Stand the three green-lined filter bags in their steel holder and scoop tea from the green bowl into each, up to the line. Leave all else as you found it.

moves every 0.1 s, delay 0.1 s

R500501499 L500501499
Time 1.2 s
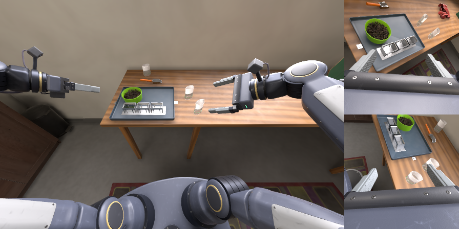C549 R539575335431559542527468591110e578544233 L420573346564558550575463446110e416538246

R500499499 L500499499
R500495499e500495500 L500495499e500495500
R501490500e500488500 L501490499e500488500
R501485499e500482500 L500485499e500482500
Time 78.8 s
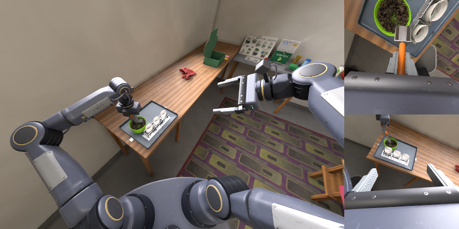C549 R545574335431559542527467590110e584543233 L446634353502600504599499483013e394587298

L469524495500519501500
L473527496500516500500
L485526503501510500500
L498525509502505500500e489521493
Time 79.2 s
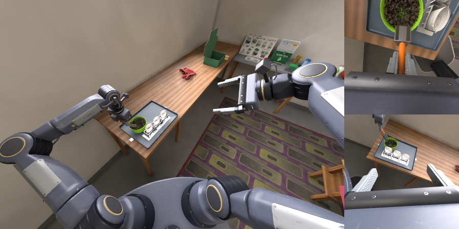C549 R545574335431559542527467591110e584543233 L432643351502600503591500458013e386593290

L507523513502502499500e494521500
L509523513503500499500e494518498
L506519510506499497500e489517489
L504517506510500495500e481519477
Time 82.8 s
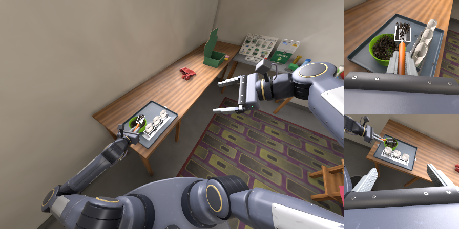C549 R545574335431559542527467590110e584543233 L448653352519546587598498480013e384659267

L543499508497481500500e536469577
L542498509497481500500e540464569
L541498510497481500500e546460559
L542499511497481499500e551459549
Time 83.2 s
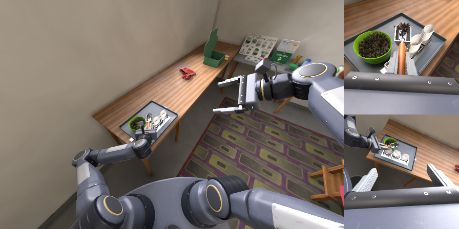C549 R545574335431559542527467590110e584543233 L466653356494549587600498508013e402646305

L543499513497482499500e550452539
L543499514497482500500e550438531
L540498514497482500500e549441520
Re500499497 L540497515497482499500e549455511
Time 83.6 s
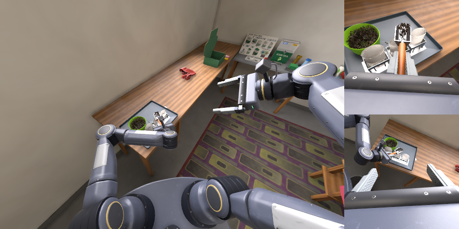C549 R544573335431559542527467591110e583543233 L485652362468553578592499539013e430624325

L540498517497482498500e548471505
Re501503497 L538499517496483498500e544480500
L527497514493488495500e522482498
L516496510490493492500e499484498
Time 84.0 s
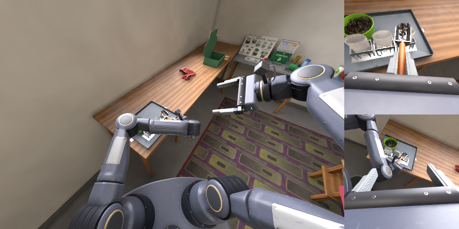C549 R544575335431559542527467590110e584543233 L501652369449558564578500562013e457610328

L506492507487497489500e481476498
L500492505486499487500e471474498
L497490505487500487500e466472496
L497488505487500487500e468474495
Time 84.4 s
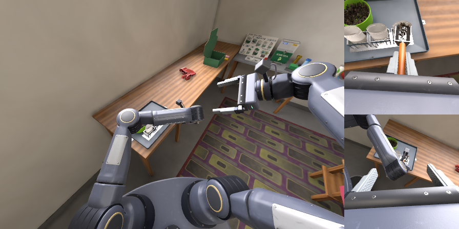C549 R544574335431559542527467590110e584543233 L504648372455575548574500568013e459601327

L496487506486500488500e469477494
L496486507486500487500e468482494
L495488507487500487500
L494488508487500488500
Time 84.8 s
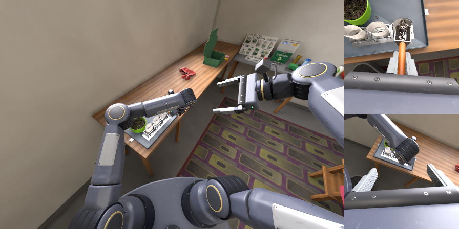C549 R544574335431559542527467590110e584543233 L502642375471591531574500568013e452592325

L494489509487500488500
L493490510486500487500
L492491510486500487500
L492491511487500488500
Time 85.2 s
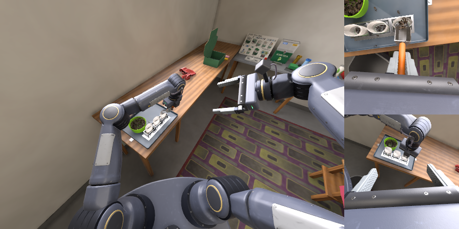C549 R544574335431559542527467590110e584543233 L499638378487598515574500568013e448593325

L492492511487500488500
L493493511488500488500
L494495510490500491500
L496497507493500494500
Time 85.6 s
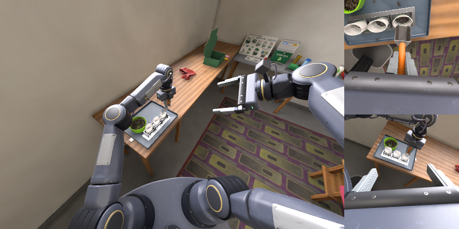C549 R544574335431559542527467590110e584543233 L495634382508599492573499568013e451595326

L499499504497500497500
hold
L502501500502500502500
L503501499504500504500
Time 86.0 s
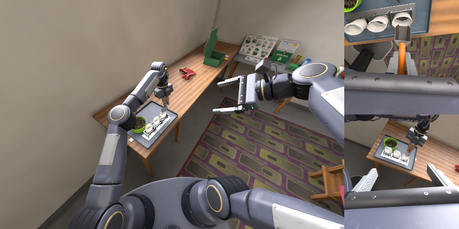C549 R544574335431559542527467590110e584543233 L493633384514598486574499568013e454596326

L504502498506500506500
L505502497506500506500
L504501497505500505500
L503501499504500504500
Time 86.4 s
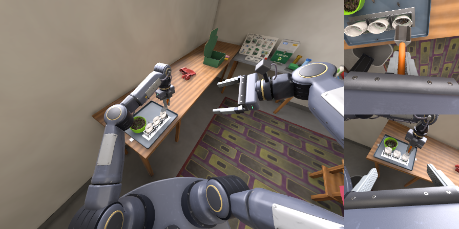C549 R544574335431559542527467591110e584543233 L494633383507600493574499568013e451595326

L502501500
hold
hold
L495500495501504500500
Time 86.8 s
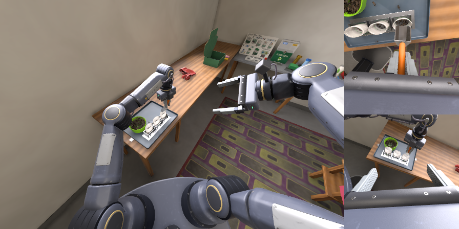C549 R544574335431559542527467591110e584543233 L494634382503600497574499568013e450594326

L486500490501509501500
L477499485501514500500
L472499482501518500500e444493487
L469500480501519501500e444492483
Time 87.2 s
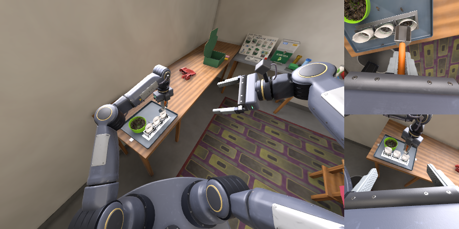C549 R544574335431559542527467591110e584543233 L489634379503600498581499558013e440594324

L468500479501519501500
L469500481501519500500
L468500482501519501500e452489475
L468500482501519501500e453487471
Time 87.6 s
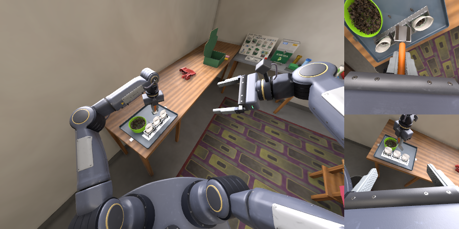C549 R544573335431559542527467591110e584543233 L475633370502600500595498533013e422591319

L467499482502519500500e453495471
L467500483502519500500e456502472
L467500484501519501500e459503471
L466501484501519501500
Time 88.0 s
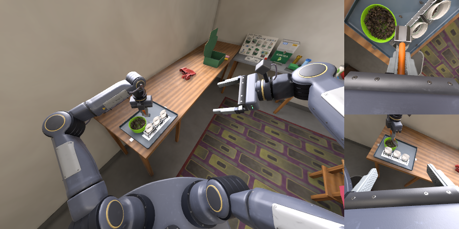C549 R545574335431559542527467591110e584543233 L460633363502600502600498504013e408588309

L466504485501519501500
L464511484501519500500
L462518484501519500500e460516463
L462524485500518500500e463521464
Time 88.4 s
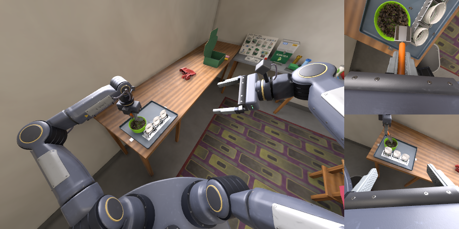C549 R545574335431559542527467591110e584543233 L447634357501600504598499479013e395589299

L467527488500516500500e469521467
L481527497501510500500e479520478
L497524506501505500500e489518491
L506523512501502500500e495516499
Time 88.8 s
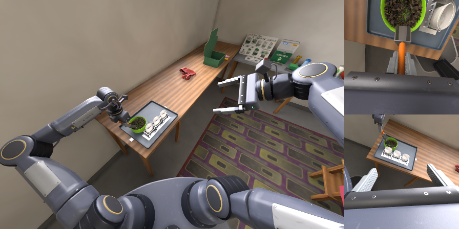C549 R545573335431559542527467591110e584543233 L431646352503600504589499455013e385596290

L508523513503500499500e495517499
L507520510506499497500e489520490
L505518506510500495500e482520478
L503515502514500493500e477521468
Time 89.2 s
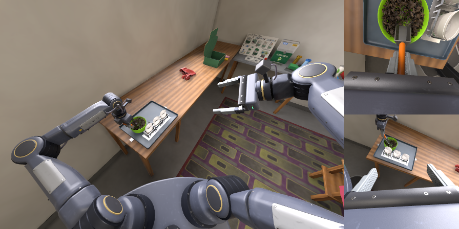C549 R545574335431559542527467590110e584543233 L433656356505600508589499454013e385603292

L502514500517500492500
L501514500518500491500
L502514501517500491500
L504511504515500492500
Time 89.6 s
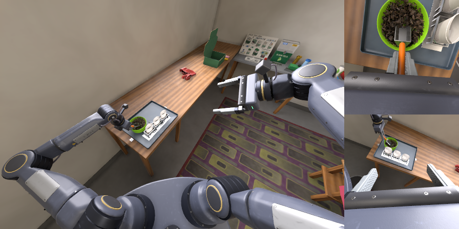C549 R545574335431559542527467590110e584543233 L433662357516594531589500454013e377611281

L506509507513500493500
L506506508512500494500
L505504506512500494500e493528472
L502503500513500493500e493533463
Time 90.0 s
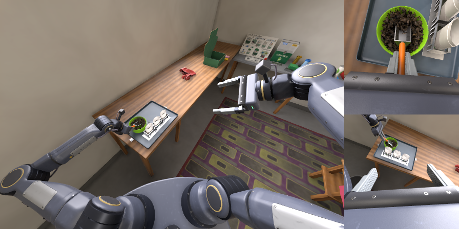C549 R545574335431559542527467591110e584543233 L435665360525585547589500454013e374621273

L499502495515500492500
L498502493517500492500
L498501491517500491500
L499499490517500491500
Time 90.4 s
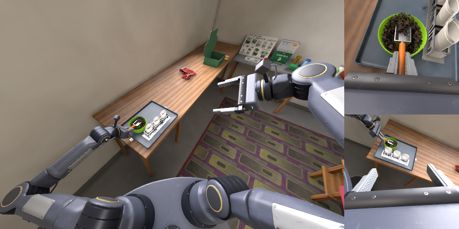C549 R545574335431559542527467591110e584543233 L434666359534568565589500454013e372634259

L498495490516500492500e508531450
L498485489512500494500e505515458
L497475488508500496500e500498465
L499474489505501498500e498488474
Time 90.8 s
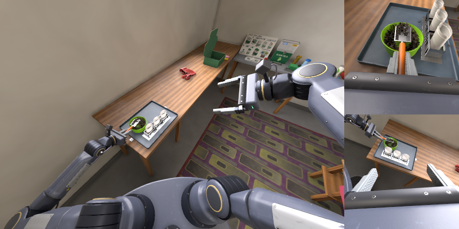C549 R545574335431559542527467591110e584543233 L432663355540547579589500454013e374647242

L500479491503501499500e498488479
L502488495501500499500
hold
hold
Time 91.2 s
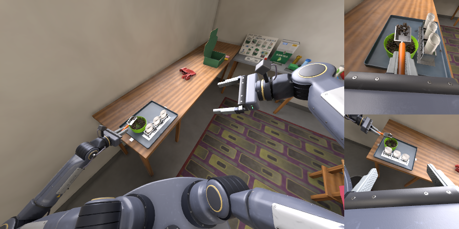C549 R545574335431559542527467590110e584543233 L430654351542542581589501454013e373643237

hold
hold
hold
hold
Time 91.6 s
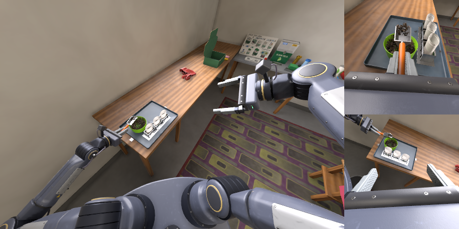C549 R545574335431559542527467590110e584543233 L430654351542541581589500454013e373643237

L511501498499496500500
L519501496498492500500
L528501495497488500500e511530509
L534500495497484501500e517539524
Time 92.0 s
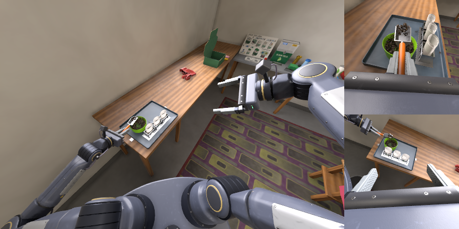C549 R545574335431559542527467590110e584543233 L433654350537542583591500459013e374646239

L537499496497482501500e517532538
L537499497497481500500e513513550
L536500499497481500500e512495562
L537499500497481500500e517484572
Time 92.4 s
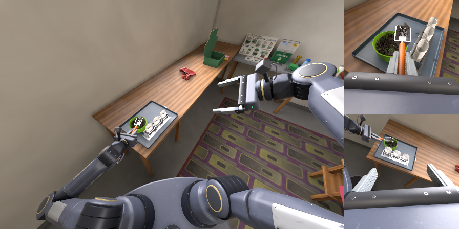C549 R545574335431559542527467590110e584543233 L447653348516546587599498483013e382659261

L536499501496481500500e527478575
L535499501497482500500e535474569
L530499501498485500500e532477550
L524499501498488500500e525480533
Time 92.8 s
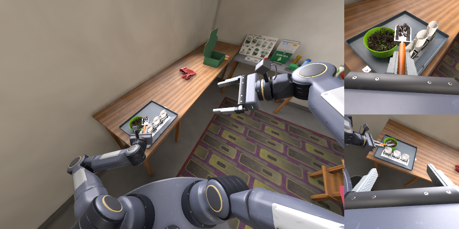C549 R545574335431559542527467590110e584543233 L462652349492550586599498510013e398650298

L522500501497491500500e514458528
L523500501498490500500e514417533
Re501502497 L526499503498485500500e530401532
L531498505497482499500e547414524
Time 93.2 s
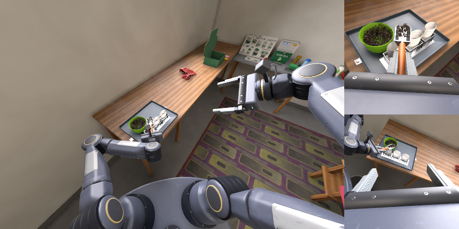C549 R545574335431559542527467590110e584543233 L472652349478552583596498526013e413630317

L534498507496481499500e550440514
L534499507496481499500e547459507
L534499508497482499500e542473503
L531498508496484498500e532479499
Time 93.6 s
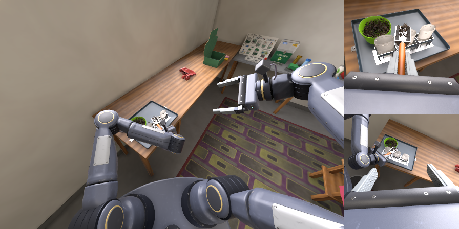C549 R544574335431559542527467590110e584543233 L485651352457556571585500552013e440602326

L522497507492488494500e510480496
L511495506489493490500e486479494
L503493505487497488500e470478492
L500491504487500488500e463478490
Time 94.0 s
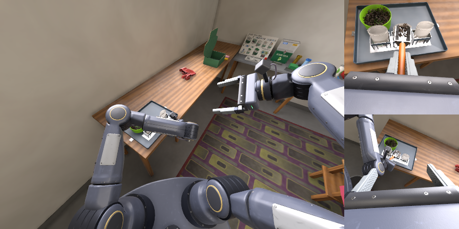C549 R544574335431559542527467590110e584543233 L493650355449564557575500567013e451594326

L498489504486500487500e460478488
L497488505486500487500e460481488
L496487506486500487500
L495487506487500487500
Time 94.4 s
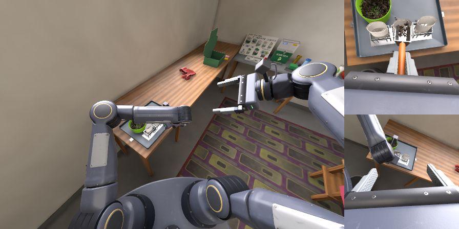C549 R544574335431559542527467590110e584543233 L492645357464585539574500568013e442586322

L495487507487500488500
L494488508487500488500
L493490509487500488500
L493490510487500487500
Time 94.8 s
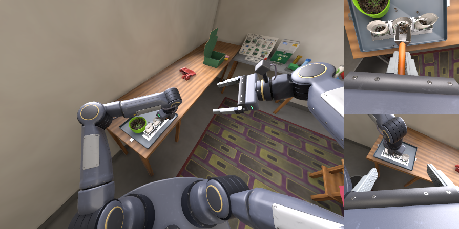C549 R544574335431559542527467591110e584543233 L489639360481596521574500568013e432586321

L493491510487500487500
L492492510486500488500
L491493510487500488500
L492494510488500489500
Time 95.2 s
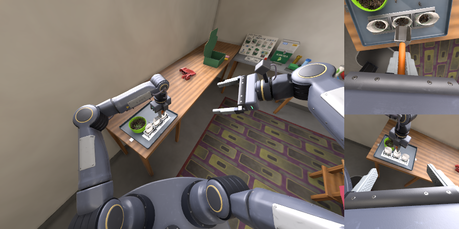C549 R544574335431559542527467590110e584543233 L486636364498600504574499568013e428590320

L494496508491500491500e486504496
L497498505494500494500e487500495
L499499502e487499495
Le486500495
